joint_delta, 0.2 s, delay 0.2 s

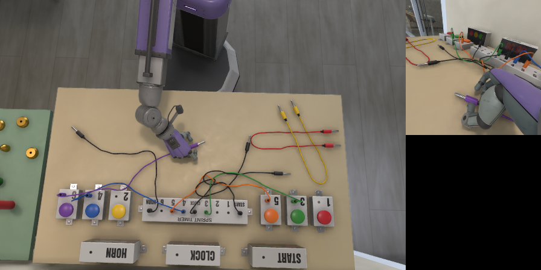R joints -14 64 62 52 -53 -49, 529 276 16, -33 33 -88, 71 70 0, 16, tips 17 23 104, 17 72 105, 6 36 87, -9 31 78, -18 32 70. Torso joints 699. Base. Camera 718 388 1120, -21 -9 -97, -38 92 0

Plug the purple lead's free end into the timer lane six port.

R503483509509505478491t501505500i501491500m500500500r500500500l500500500
